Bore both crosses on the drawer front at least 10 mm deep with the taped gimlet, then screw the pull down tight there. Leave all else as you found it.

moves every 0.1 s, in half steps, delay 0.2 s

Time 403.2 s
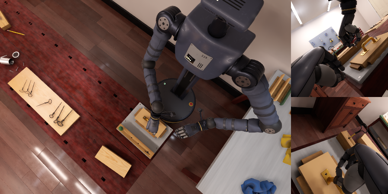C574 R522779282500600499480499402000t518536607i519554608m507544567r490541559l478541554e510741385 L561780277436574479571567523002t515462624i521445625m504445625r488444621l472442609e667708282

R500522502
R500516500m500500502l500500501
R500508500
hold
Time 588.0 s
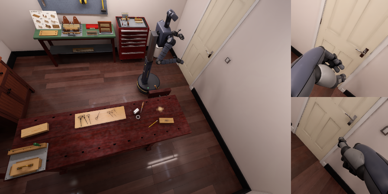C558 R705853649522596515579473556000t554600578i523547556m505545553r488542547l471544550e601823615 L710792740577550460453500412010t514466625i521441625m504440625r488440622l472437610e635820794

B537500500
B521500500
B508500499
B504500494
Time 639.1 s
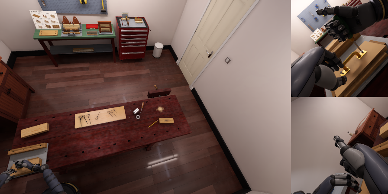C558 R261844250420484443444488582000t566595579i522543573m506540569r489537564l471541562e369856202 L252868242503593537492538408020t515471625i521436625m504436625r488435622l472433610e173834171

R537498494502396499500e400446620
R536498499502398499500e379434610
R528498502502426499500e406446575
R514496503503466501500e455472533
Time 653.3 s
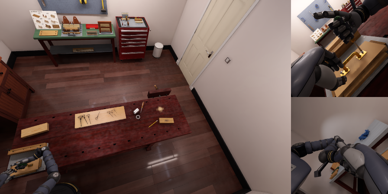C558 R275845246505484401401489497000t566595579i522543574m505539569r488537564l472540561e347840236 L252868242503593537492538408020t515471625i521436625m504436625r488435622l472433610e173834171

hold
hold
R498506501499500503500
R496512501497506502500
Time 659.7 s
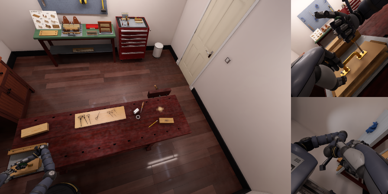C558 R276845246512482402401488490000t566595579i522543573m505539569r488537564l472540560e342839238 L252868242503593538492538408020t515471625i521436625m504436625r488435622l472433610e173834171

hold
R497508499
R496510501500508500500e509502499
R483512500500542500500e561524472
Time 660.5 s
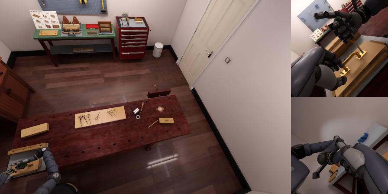C558 R271846245485483403402487517000t566595579i522543573m506539569r489537564l472539560e354844231 L252868242503593538492538408020t515471625i521436625m504436625r488435622l472433610e173834171

R467510525496606501500
R474510530497604502500e504550354
R481508532497604502500
R488508535497596502500
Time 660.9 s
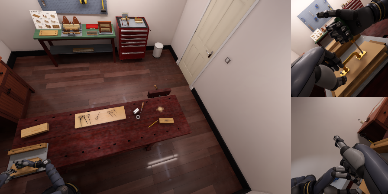C558 R262846250423483439440486579000t566595579i522543573m506539569r489537564l472539560e369854206 L253867242503593538492538408020t515471625i521436625m504436625r488435622l472433610e173834171

R494508533497588502500e366534335
R497506527497568502500e369512367
R501498516497536502500e421500428
R504494502498498501500e505500504
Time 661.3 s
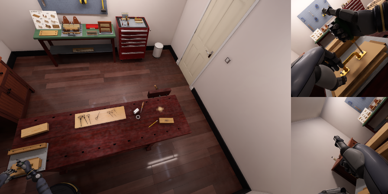C558 R258846259402482501504486599000t566595579i522543573m506539569r488537564l472539560e355863174 L253868242503593537492538408020t515471625i521436625m504436625r488435622l472433610e173834171

R505492487499460503500e584496576
R506494477499436503500i500501500m500501500r500501501l500501501e609484616
R510498472500420500500e601468639
R513500469502406499500m500501500
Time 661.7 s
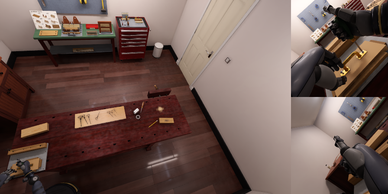C558 R258845259402482503505487599000t566595579i522543573m505539569r488537564l472540560e354863173 L252868242503593537492538408020t515471625i521436625m504436625r488435622l472433610e173834171

R520500472502398499500i500500496m500502495r500501496l500500497
R526502477501398497500
R532500483501398497500
R537500487500396500500r500502497e428448628
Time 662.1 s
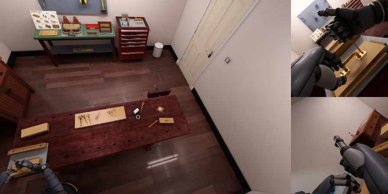C558 R261845250421481442444487582000t566595579i522543575m505540570r488537565l472540561e369855203 L252867242503593537492538408020t515471625i521436625m504436625r488435622l472433610e173834171

R537500494501396502500e396444620
R536500499503398501500e372440603
R526502502502426499500e395452565
R512506504502466499500e444476529
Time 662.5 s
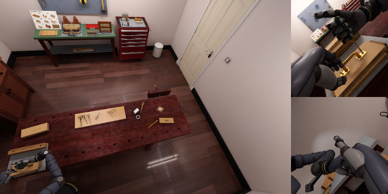C558 R271845246481481404403487522000t566595579i522543574m505539569r488537564l472539560e355845230 L253868242503593537492538408020t515471625i521436625m504436625r488435622l472433610e173834171

R504508499
R502506499501498502500
hold
hold
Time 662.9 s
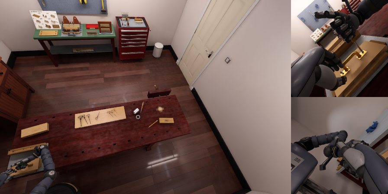C558 R276846246513482402401488489000t566595579i522543574m505539569r488537564l472539560e342839238 L252868242503593537492538408020t515471625i521436625m504436625r488435622l472433610e173834171

R497508502
R496510501500508500500
R483512500500542500500
R468512500497580499500
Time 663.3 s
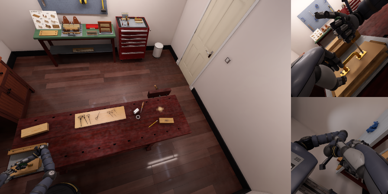C558 R276846246513483402401487489000t566595579i522543574m505539569r488537564l472539560e341839238 L252868242503593538492538408020t515471625i521436625m504436625r488435622l472433610e173834171

R465510505496598501500e619556401
R465510512497604502500e600550385
R465510519496606501500
R467510525496606501500
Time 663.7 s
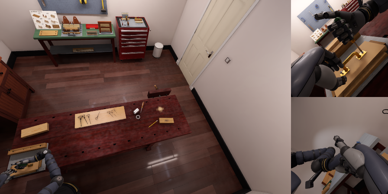C558 R269846246468484407407487535000t566595579i522543573m506539569r488537564l472539560e359847226 L253868242503593538492538408020t515471625i521436625m504436625r488435622l472433610e173834171

R474510530497604502500
R482508534497604502500
R491508536495596503500
R495508535498588504500e372530338
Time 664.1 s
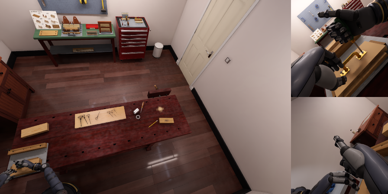C558 R260846252413484454455486588000t566595579i522543573m506539569r488536564l472539560e369857198 L252868242503593538492538408020t515471625i521436625m504436625r488435622l472433610e173834171

R497506527497570502500e371512370
R500498514496538501500e424502429
R504492502497498502500e508500504
R504492488499460503500e585494577
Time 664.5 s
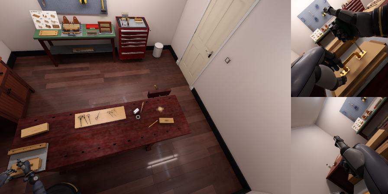C558 R258846260402483512514486598000t566595579i522543573m505539569r488536564l472539560e348863168 L252868242503593538492538408020t515471625i521436625m504436625r488435622l472433610e173834171

R506496477501436502500e617482624
R510500472500418500500e609464648
R514500471500406500500e579450657
R520500472500400500500
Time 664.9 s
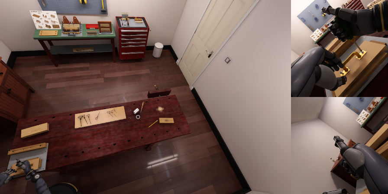C558 R258845257402482490493487599000t566595579i522543573m505539569r488537564l472539560e361862180 L253868242503593537492538408020t515471625i521436625m504436625r488435622l472433610e173834171

R527500476499398498500
R534500482501398497500
R537500487502398499500
R536500492503396501500
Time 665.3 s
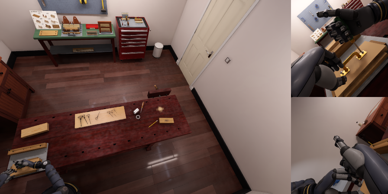C558 R263845249433481429430487570000t566595579i522543573m505539569r488537564l472539560e369852211 L252868242503593537492538408020t515471625i521436625m504436625r488435622l472433610e173834171

R534500501503398501500
R524502503500426500500
R511506502500466500500
R504508499
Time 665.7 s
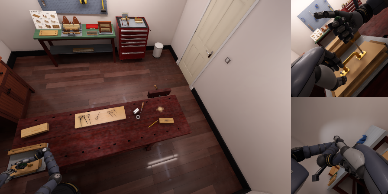C558 R274845246499482402401487504000t566595579i522543573m505539569r488537564l472539560e349842235 L252868242503593537492538408020t515471625i521436625m504436625r488435622l472433610e173834171

hold
hold
hold
R497508499
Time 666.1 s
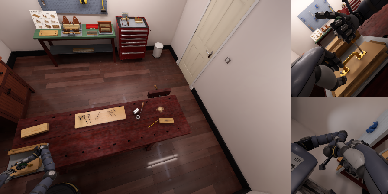C558 R276846246513482402401487489000t566595579i522543573m505539569r488537564l472539560e342839238 L253867242503593538492538408020t515471625i521436625m504436625r488435622l472433610e173834171

R496510501500506500500e507500500
R483512500500542500500e560522474
R468512500498580501500e610548431
R465510505497600499500e620556400
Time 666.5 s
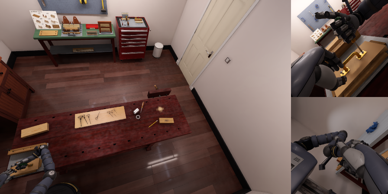C558 R276846246512483402401487490000t566595579i522543573m505539569r488537564l472539560e342839238 L252868242503593538492538408020t515471625i521436625m504436625r488435622l472433610e173834171

R464510511496604501500e602554384
R465510519497604502500
R467510525497606502500
R473508531495606503500
